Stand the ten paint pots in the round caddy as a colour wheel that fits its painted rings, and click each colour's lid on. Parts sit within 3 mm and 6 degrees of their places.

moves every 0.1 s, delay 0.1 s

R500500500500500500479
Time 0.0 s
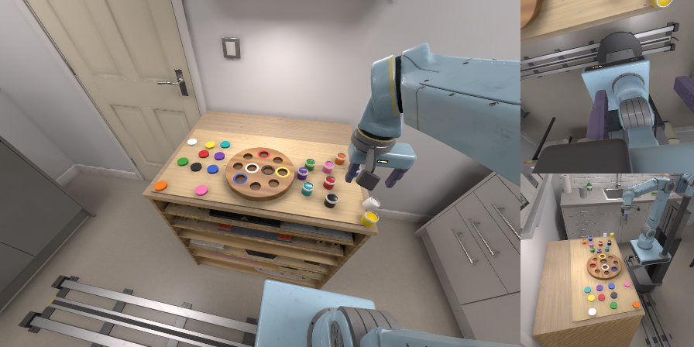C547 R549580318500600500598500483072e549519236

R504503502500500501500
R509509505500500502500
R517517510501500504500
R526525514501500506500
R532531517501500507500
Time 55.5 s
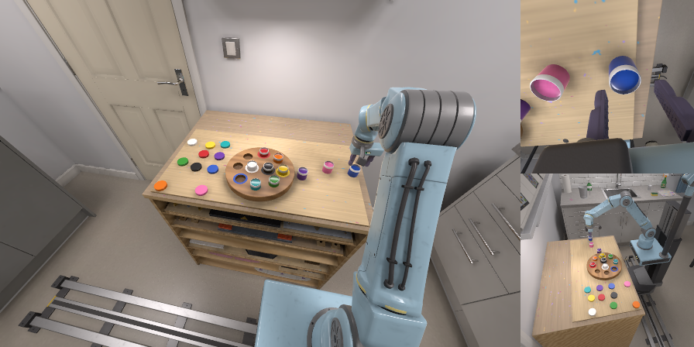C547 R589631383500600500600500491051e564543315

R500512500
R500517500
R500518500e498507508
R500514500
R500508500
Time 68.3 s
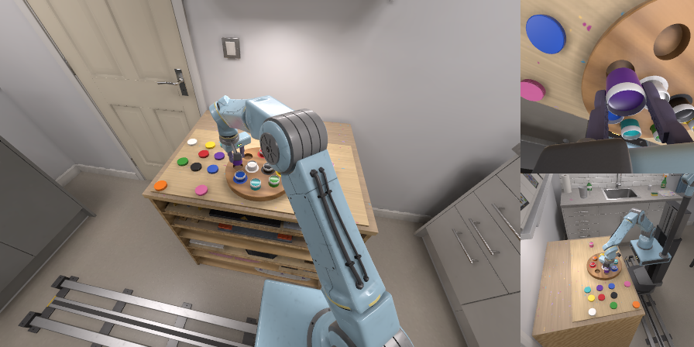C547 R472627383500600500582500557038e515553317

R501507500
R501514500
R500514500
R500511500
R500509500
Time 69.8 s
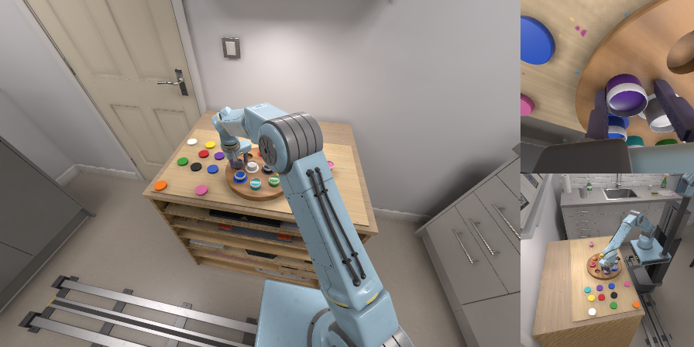C547 R472636384500600500582500557051e514556320

R499491500
R500483499
R503477499
R510476500
R525481501
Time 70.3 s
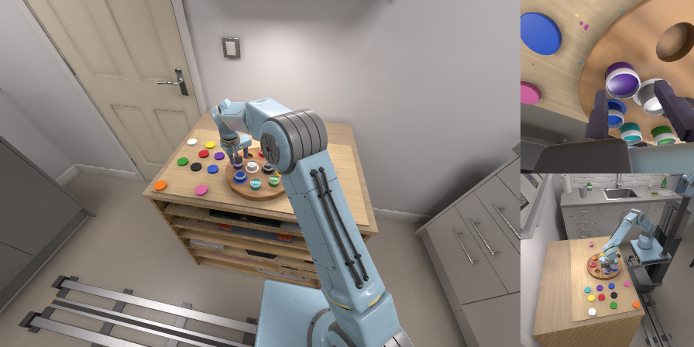C547 R474627383500600500582500557051e516552317

R540486500
R550491500
R553495500
R554499501
R555500500
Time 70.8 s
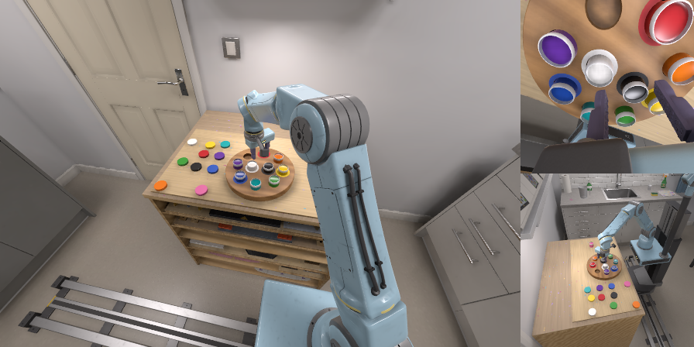C547 R500623384500600500582500557051e530543313

R554501500
R554502500
R553504500e521494497
R554505500e520495498
R554505500
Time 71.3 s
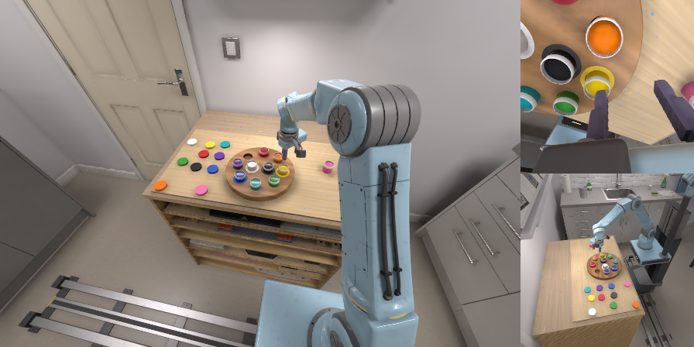C547 R529625384500600500582500557051e543539311

R554505501
R552507500
R552508500
R547509500
R538508500
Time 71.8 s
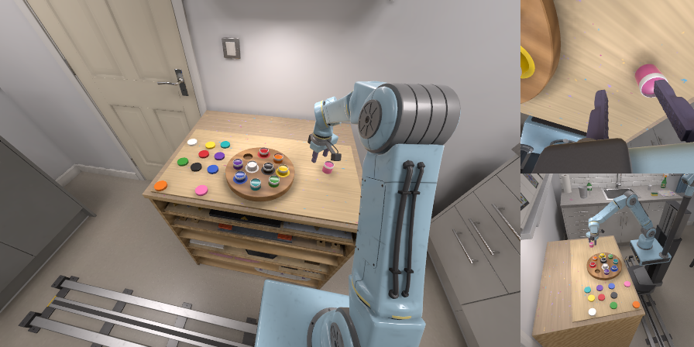C547 R559629385500600500582500557051e555539312

R526507500
R515506500
R506504500
hold
hold
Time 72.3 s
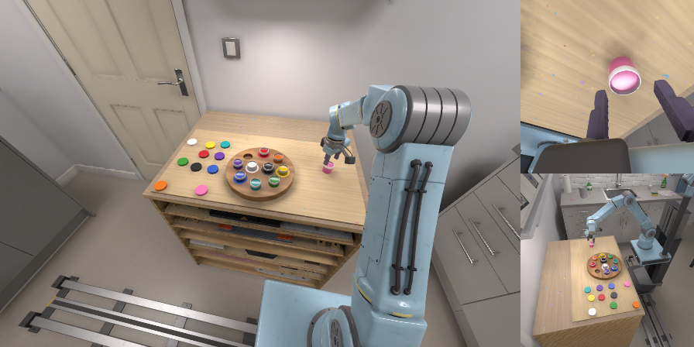C547 R565631384500600500582500557051e559540313

hold
R500505500
R500511500
R500517501
R500519501
R500514500
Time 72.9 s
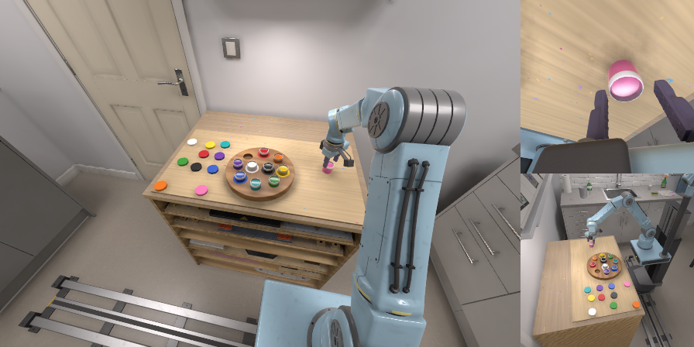C547 R565637385500600500582500557051e560543316

R500508499
hold
hold
hold
R500500501500500500460
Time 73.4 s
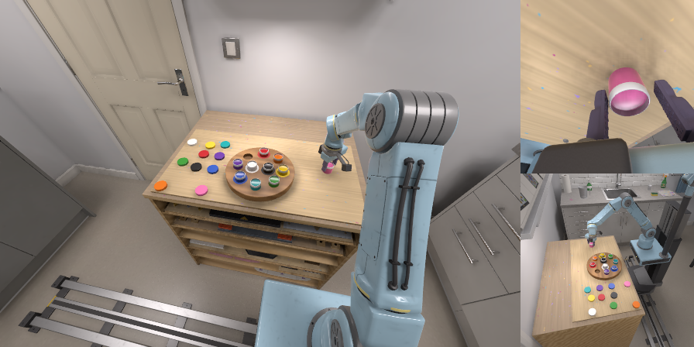C547 R565640385500600500582500557051e560543316

R500500501500500500460
R500500500500500500460
R500499499500500500460
R500500500500500500490
R500500500500500500490
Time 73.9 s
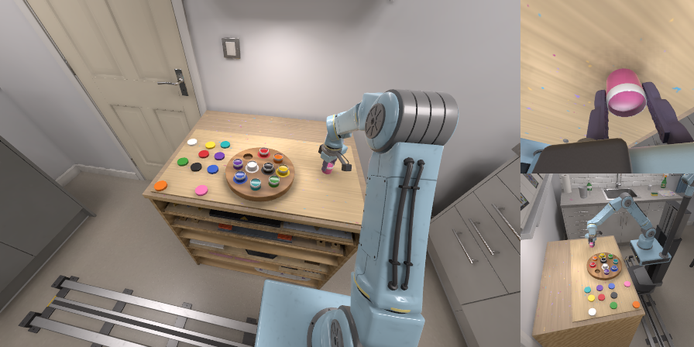C547 R565640385500600500582500557038e560543316

R499496500500500500490
R497489500
R488482502
R474478505500499500500
R461478507
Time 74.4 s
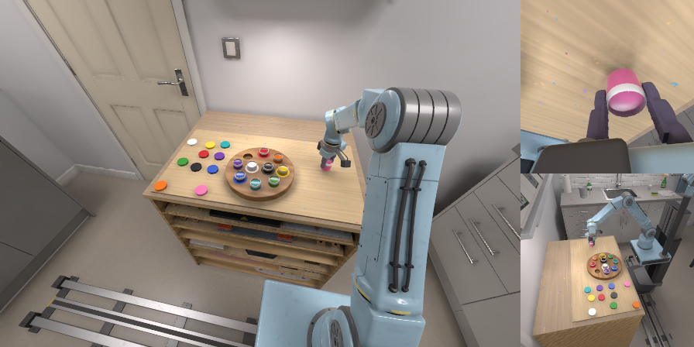C547 R557632386500600501582500557038e557541314

R454479508500498500500
R451481508
R450483509
R449485509500499500500
R449487509500498500500
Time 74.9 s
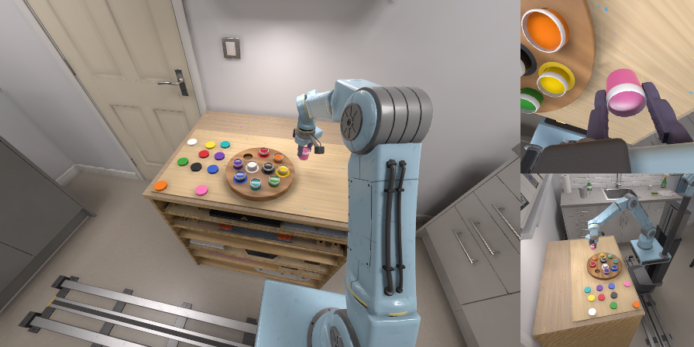C547 R533623390500600500581500559038e545542314

R448488509500498500500
R448490509
R447493509500498500500
R447495509
R447499509500498500500
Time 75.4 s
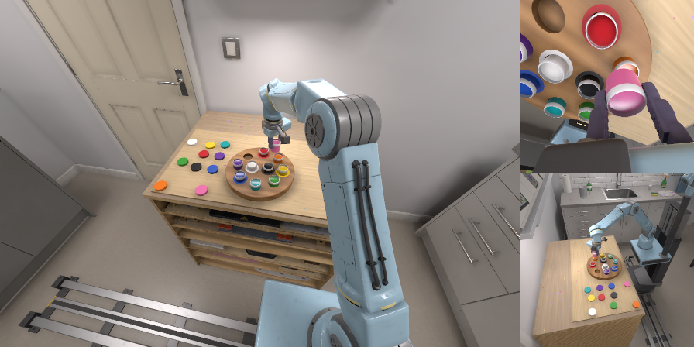C547 R505618394501600500579499562038e531548319

R447504509
R453512508500499500500
R464519506500499501500
R477521504500499501500
R489517502
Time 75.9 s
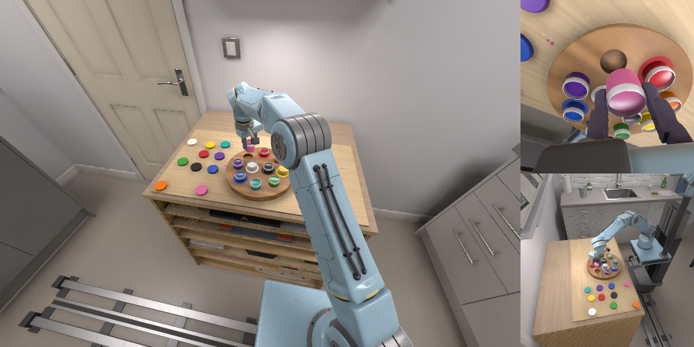C547 R483625398500600500577500563038e519560326

R497510501
R500504500
hold
hold
hold
R501506500
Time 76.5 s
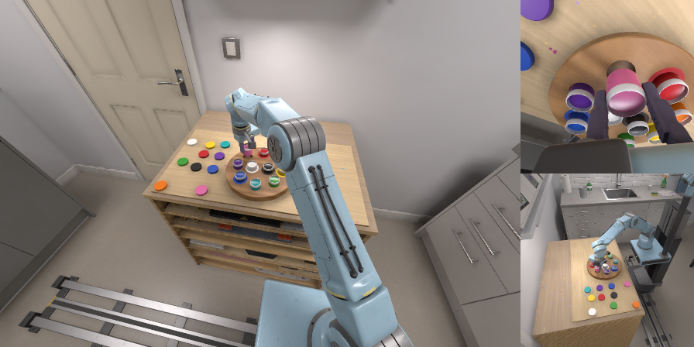C547 R482628398500600500577500563038e518561327

R501513501
R501514501
R500510500
R500508499
R500509500
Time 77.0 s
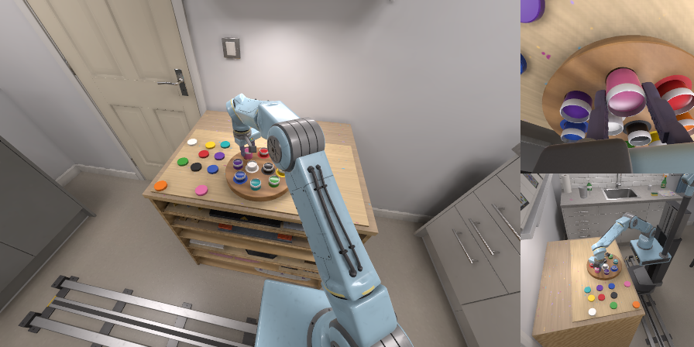C547 R482634398500600500577500563038e518563328

R500508500
R500506500
hold
hold
hold
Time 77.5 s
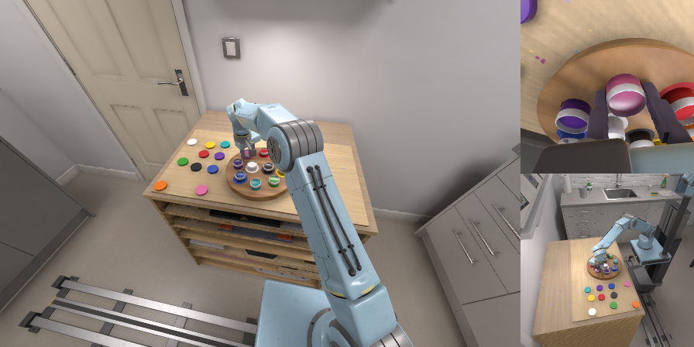C547 R482636398500600500577500563038e518564328

R500500500500500500513
hold
hold
hold
R500495500500500500506
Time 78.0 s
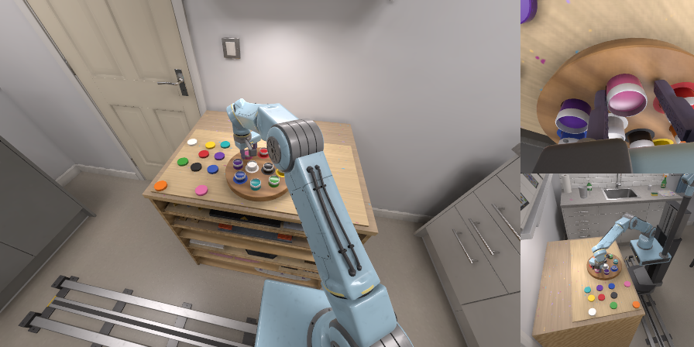C547 R482636398500600500577500563051e518564328

R500485499
R499473499
R499463500
R500465500
R500475500
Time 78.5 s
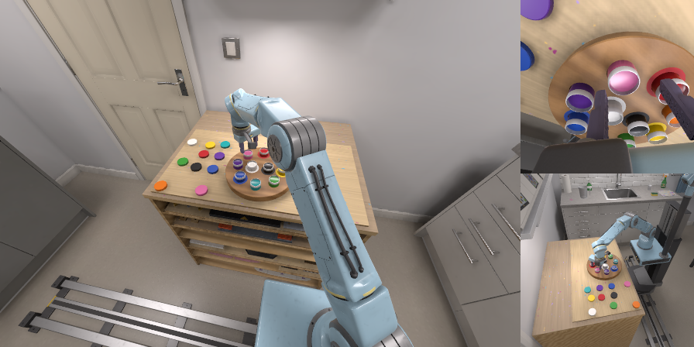C547 R482624398500600500577500563057e519560326

R500486500
hold
R500499500
hold
hold
B500502500
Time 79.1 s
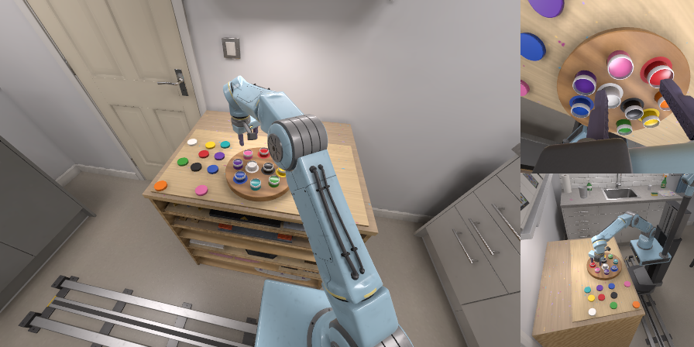C547 R482618398500600500577500563057e518560325

B500508500
B500516500
B500525500
B500534500
B500542500
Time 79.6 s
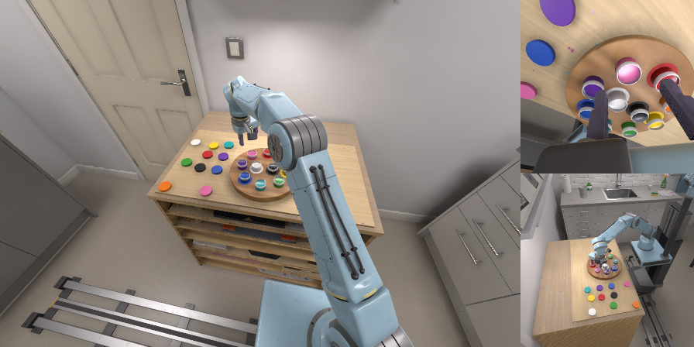C547 R482618398500600500577500563057e516560326

B500548500
B501553500
B501558501
B500562501
B500565500
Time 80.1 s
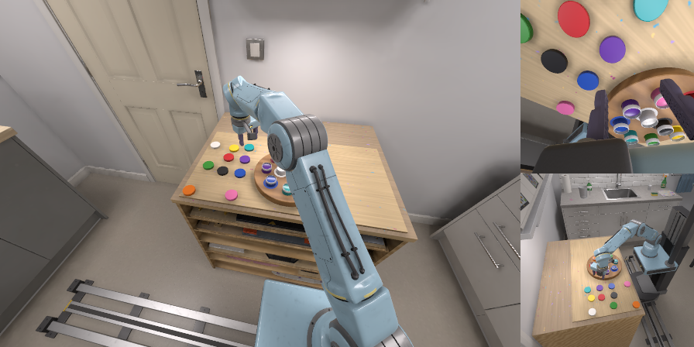C547 R482618398500600500577500563057e518560325

B500568500
B500568500
B501568500
B501566500
B500564501
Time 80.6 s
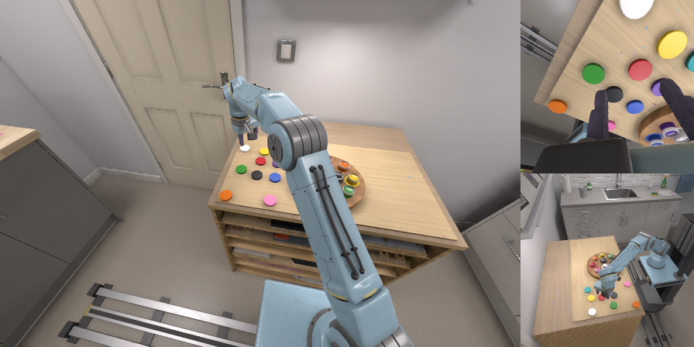C547 R482618398500600500577500563057e518560325

B500559501
B500555500
B500549500
B501543500
B501536500
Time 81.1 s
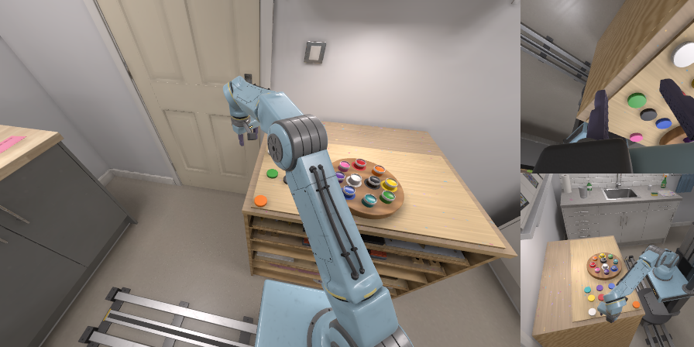C547 R482618398500600500577500563057e519560325

B500529500
B500520500
B500511500
hold
hold
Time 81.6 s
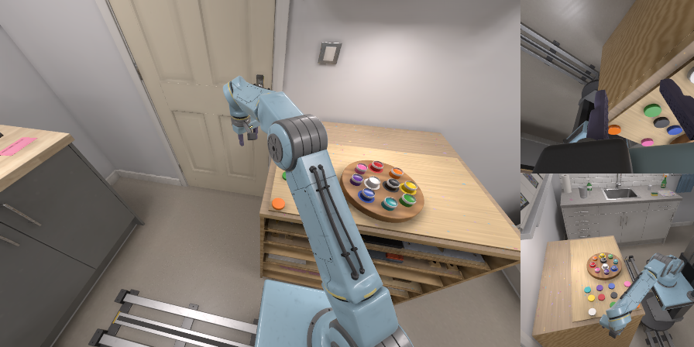C547 R482618398500600500577500563057e519560325

hold
hold
hold
hold
R508503502500501500500
R517506504500502500500
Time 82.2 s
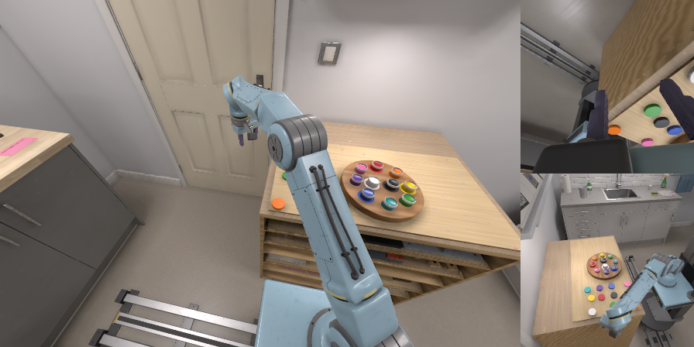C547 R482618398500600500577500563057e519560325

R530511508500503500500
R539515510500504500500
R545518511500505500500
R547519512500506500500
R548520512500506500500
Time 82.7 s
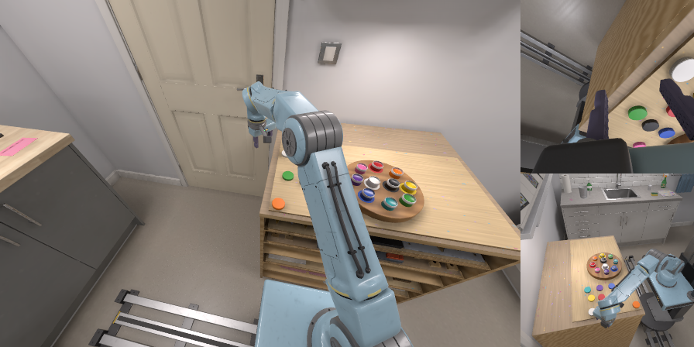C547 R501626403500600500582500558057e530558328

R547520512500505500500
R540519510500504500500
R533518508500504499500
R521514505500503499500
R511510503500502500500
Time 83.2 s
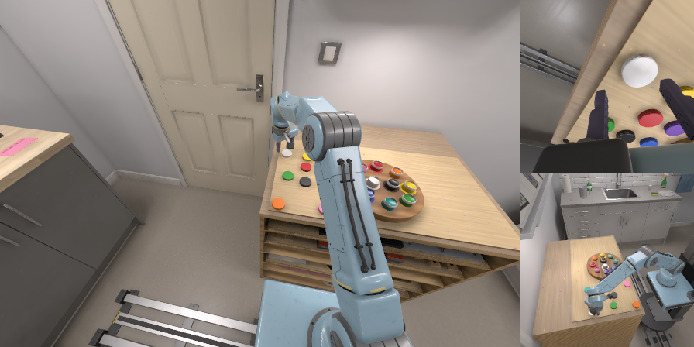C547 R522636409500600500587500550057e539561332

R505506501
hold
hold
hold
R498504503
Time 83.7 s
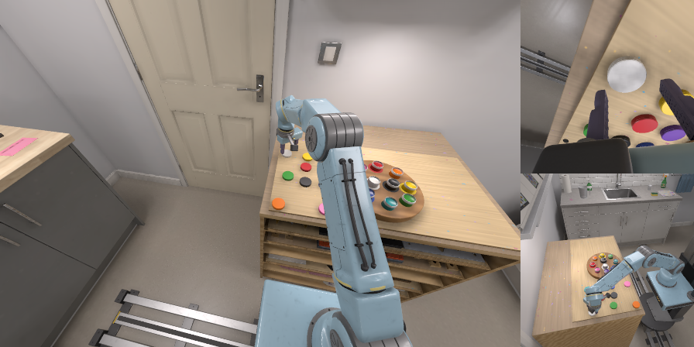C547 R524638409500600499587500549057e539562333

R497508504
R497512503
R499512501
R500509500
R500505500
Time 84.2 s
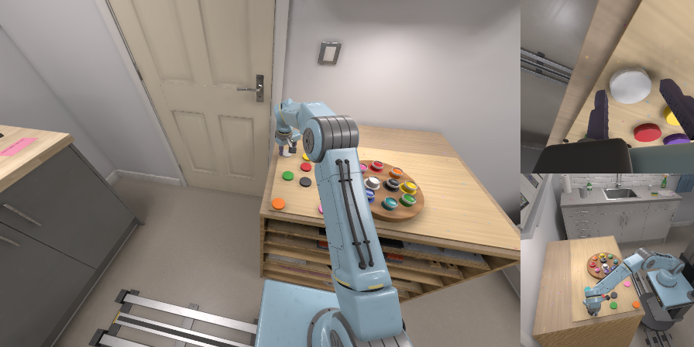C547 R523643410500600499587500549057e539565335

R500501500501500500500
hold
hold
R500500500500500500460
R500500500500500500460
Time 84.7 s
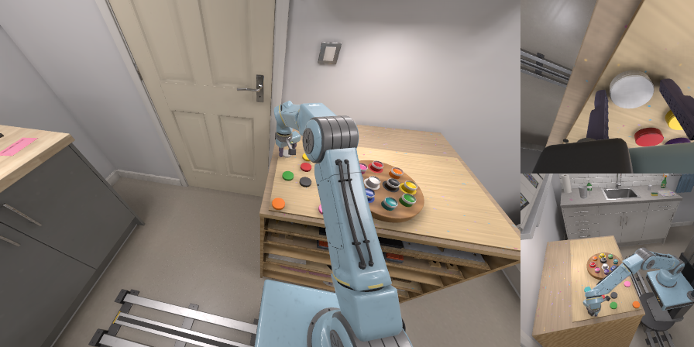C547 R523644410500600500587500549057e539565335

R500500500500500500460
R500500500500500500460
R500501500500500500490
R500501500500500500490
R500499500500500500490
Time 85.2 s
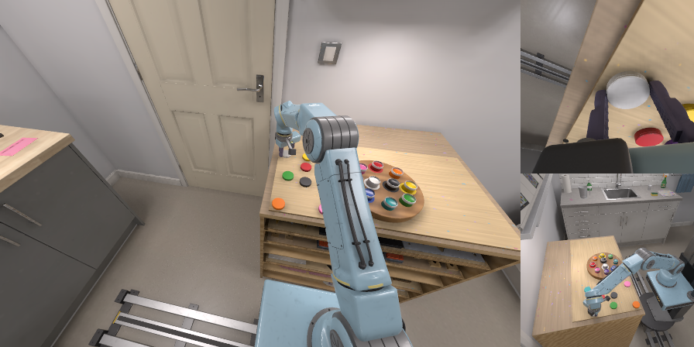C547 R523644410500600500587500549046e539565335

R502493499
R506486496
R517483488
R529483480
R539484474
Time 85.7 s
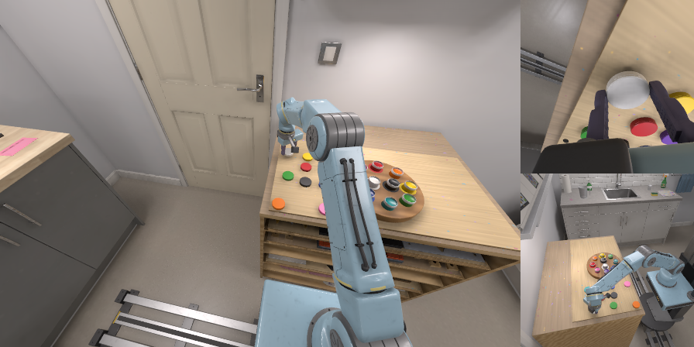C547 R529638407500600500587500549045e543557329

R542486471499500500500
R544488470
R544489470
R544491469
R544492470
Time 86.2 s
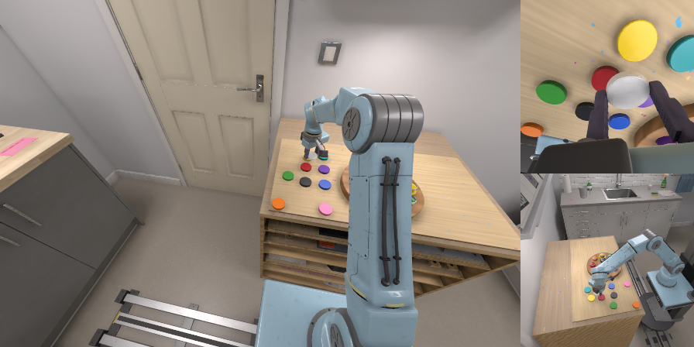C547 R554631389500600500587500549045e555543316

R544492470
R545493470
R544494469
R545494469
R545495469
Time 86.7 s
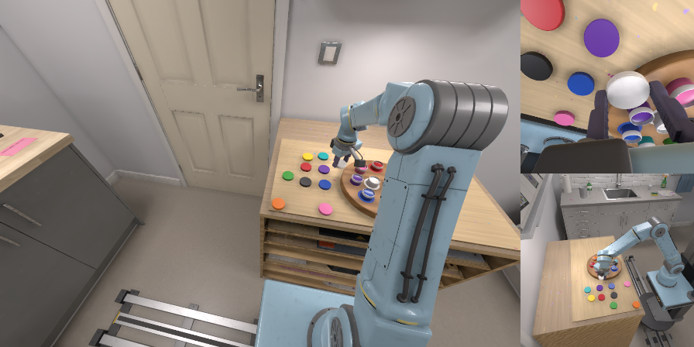C547 R578627373500600500587500549045e565535304

R544496470
R538498474
R531500478
R522502485
R513503492
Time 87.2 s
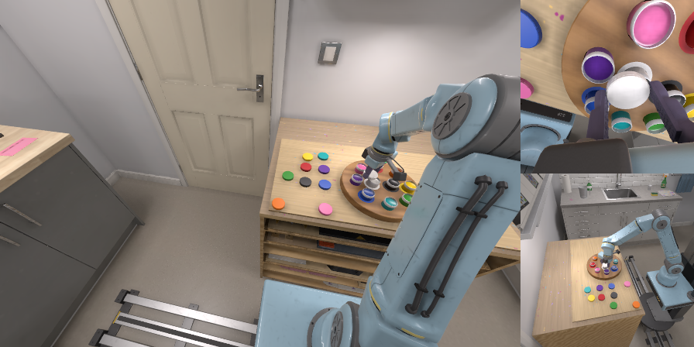C547 R597626360500600500587500549045e572532296

R506502496
hold
R500500500
hold
hold
hold
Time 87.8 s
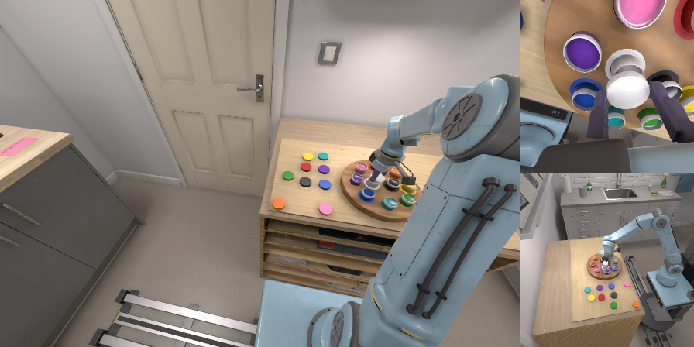C547 R599627359500600500587500549045e573532296

R500503503
R501505506
R501506505
R500506502
R500508500
R500509500
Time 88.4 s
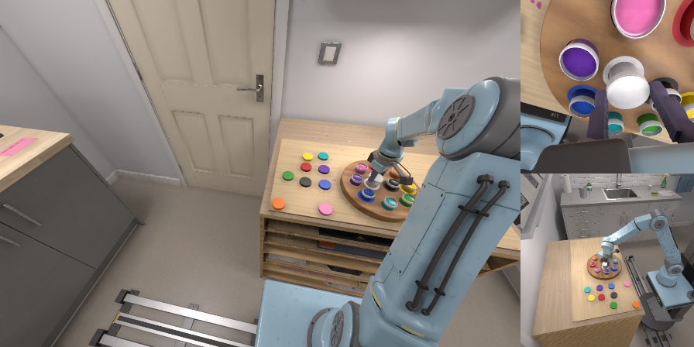C547 R599630361500600500587500549045e574533298

R500509500
R500508500
R500508500
R500509500
hold
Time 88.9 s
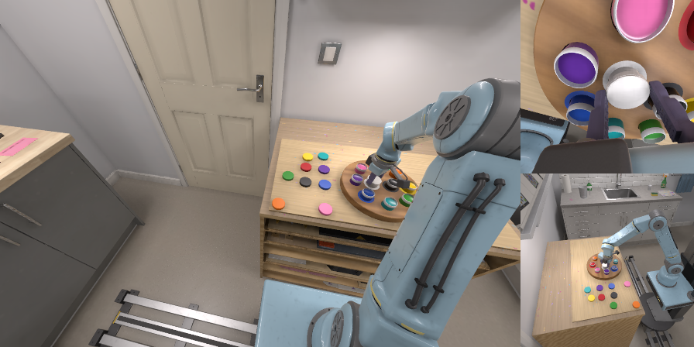C547 R599632362501600501587498549046e574534299

R500509500
R500509500499500502500
hold
hold
R500504500
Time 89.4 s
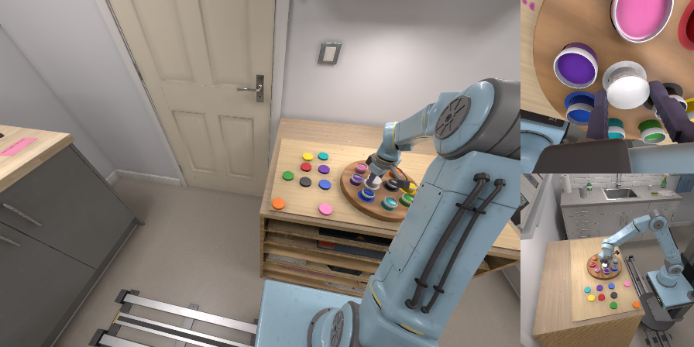C547 R599632362501600501587498549045e574534299

R500500500499500501511
hold
R500500500
hold
R500498500
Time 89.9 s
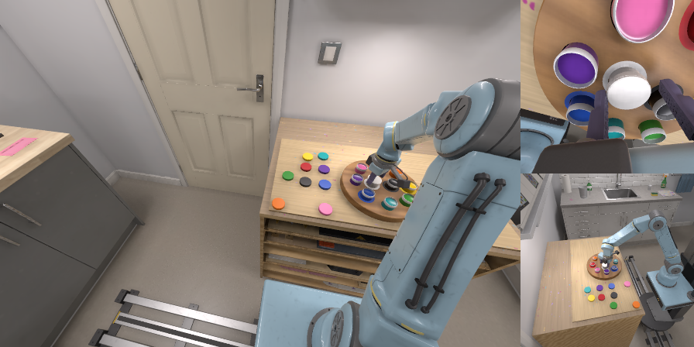C547 R599632361500600500587500549057e574534299

R499491500
R497483500
R492481500
R484484501
R469492503
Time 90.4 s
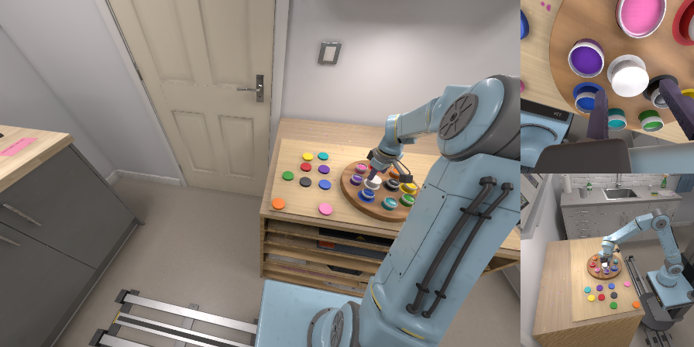C547 R594624361500600500587499549057e571531296

R455501505
R447508506
R446510506
R446511506
R446512506
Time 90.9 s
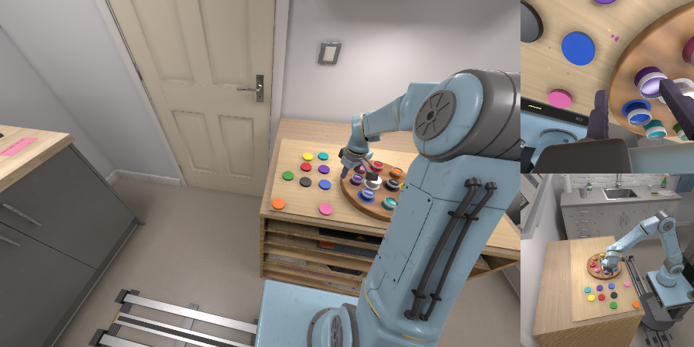C547 R569628364500600500587500549057e561530297

R446514506
R449514505
R454514505
R461514504
R474512503
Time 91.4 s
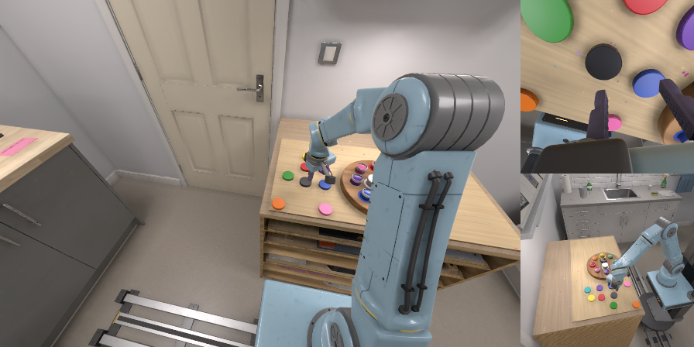C547 R543636366500600500587500549057e551533303

R486509501
R494504501
hold
R500500500
hold
hold
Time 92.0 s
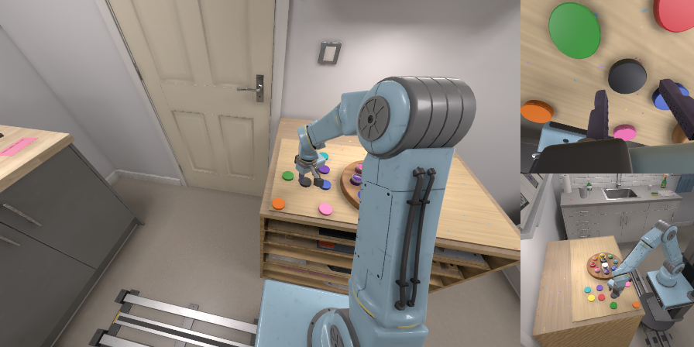C547 R539638367500600500587500549057e549534305

hold
R500505501
R499510502
R499513502
R500512501
R500509500
R500505500
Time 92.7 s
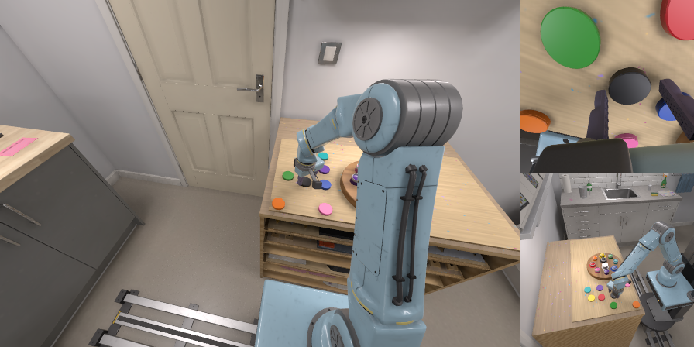C547 R538644367500600500587500549057e549537308

hold
hold
R500500500500500500460
R500500500500500500460
R500500500500500500460
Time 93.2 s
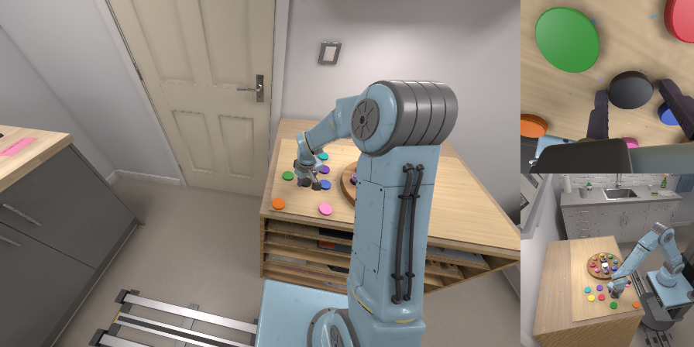C547 R538644368500600500587500549052e549537309

R500500500500500500460
R500500500500500500490
R500500500500500500490
R500499500500500500490
R502492500
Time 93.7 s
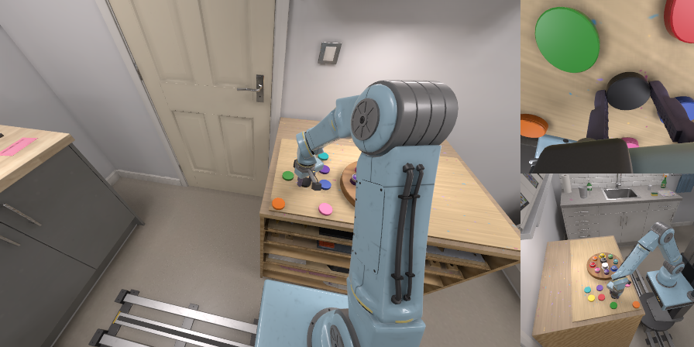C547 R538644368500600500587500549046e549537309

R506484499
R519478497
R533476496
R544478494
R549482493
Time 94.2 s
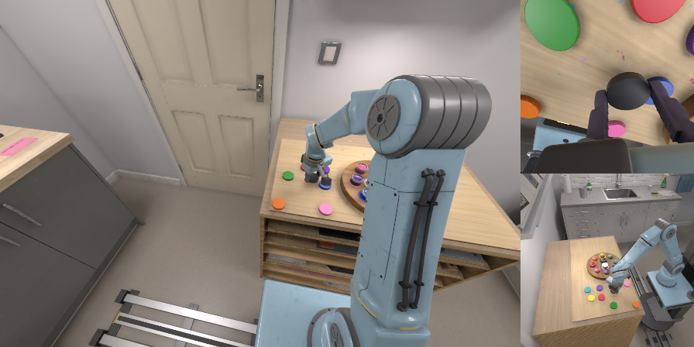C547 R551633366500600500587500549046e555532301

R551485493
R552487493
R553489493
R553491493
R553493493
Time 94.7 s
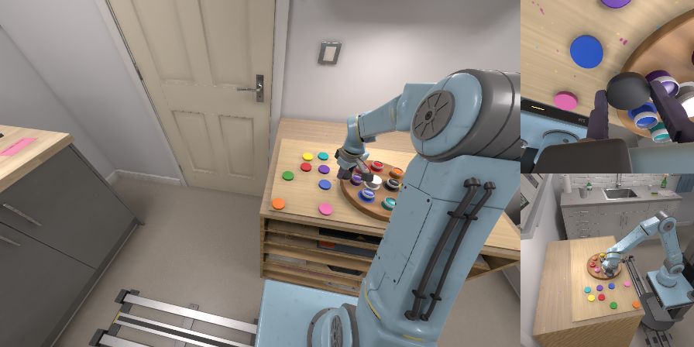C547 R577627363500600500587500549046e565530295

R553494493
R554495493
R552497493
R547501493
R539505494
